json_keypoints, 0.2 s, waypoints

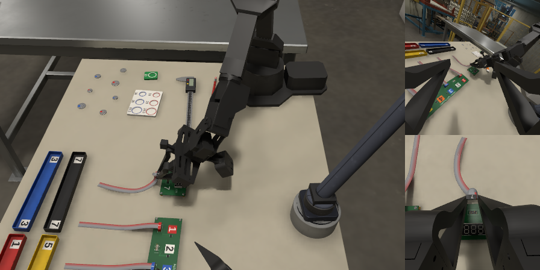R 336 -105 36, 61 -5 -79, -7 -100 1, 16. L 276 192 204, 40 -91 -12, -83 -41 38, 66. Camera 242 434 731, 0 -69 -72, -100 1 -1
{"right": {"points": [263.4, -99.6, 131.3, 337.3, -87.4, 35.9, 334.9, -123.2, 36.2]}, "left": {"points": [227.8, 301.1, 218.4, 240.3, 174.2, 220.4, 311.5, 209.9, 187.9]}}

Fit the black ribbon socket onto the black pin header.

{"right": {"points": [261.4, -100.1, 133.3, 331.7, -92.3, 35.6, 329.8, -118.1, 35.6]}, "left": {"points": [227.8, 301.3, 217.9, 240.3, 174.4, 220.2, 311.5, 210.0, 187.6]}}
